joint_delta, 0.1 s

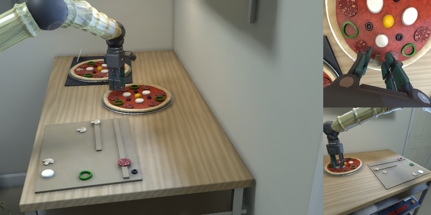R joints 117 -1 57 81 125 66 92, 749 213 57, -1 0 -100, -44 -90 1, 36. Torso joints 566. Camera 686 -1384 715, 14 89 -44, 99 -16 -1

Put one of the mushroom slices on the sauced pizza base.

R501499497500501495516499
